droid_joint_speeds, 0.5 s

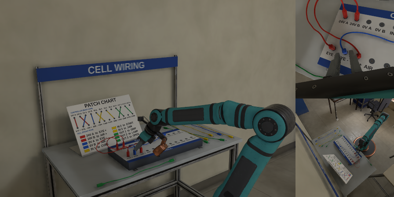R joints -10 -28 133 16 42 154, 472 116 90, 52 28 -81, 47 -88 0, 23. Camera -681 878 694, 79 -57 -24, -59 -81 -2

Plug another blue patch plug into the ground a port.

[0.17, 0.21, -0.46, -0.20, 0.93, -0.60, 0.79]
